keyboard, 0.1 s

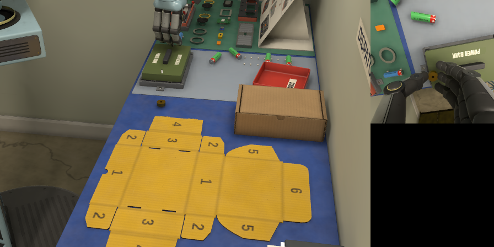R -44 710 1552, 1 100 0, -38 0 -93, 20, tips 0 -21 175, 30 17 177, 0 22 179, -30 18 177. Base. Camera 1610, 0 57 82, 100 0 0

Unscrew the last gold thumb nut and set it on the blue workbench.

> d3 r5 s3 e3 x15
